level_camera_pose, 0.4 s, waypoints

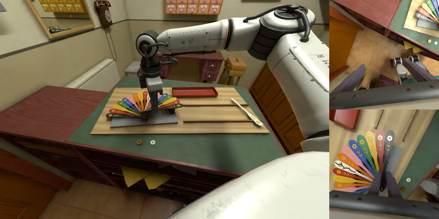R -44 349 367, 0 100 0, 26 0 -97, 19. L -408 139 78, 0 100 0, 91 0 41, 128. Base. Head -24 44. Camera 430, 0 69 72, 100 0 0
R489587342500600500526500403019 L398535269500600500591500541128 B500500500 E500500

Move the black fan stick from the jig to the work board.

R489587342500600500526500404000 B500500501 E501500
